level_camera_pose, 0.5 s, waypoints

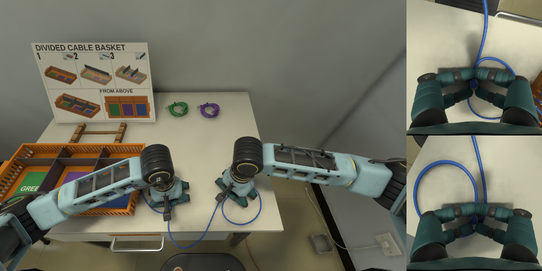R 96 565 208, -2 100 -2, -72 0 69, 0, tips 19 -5 109, 19 7 109, -19 9 107, -19 -10 108. L -100 566 187, 0 100 -2, -98 0 -18, 0, tips 19 6 109, 19 -6 109, -19 -10 108, -19 9 108. Base. Head 0 52. Camera 1323, 0 79 62, 100 0 0
R524641302498600498428500569000t500500500i500500500m500500500r500500500 L475641297500600498402500482000t500500500i500500500m500500500r500500500 B500500500 E500500

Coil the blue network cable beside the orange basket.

R525642312499600498412500547000t500508494i500487490m500491493r500511492 L477642297500600499401500484000t500492494i500510491m500510493r500491493 B500499500
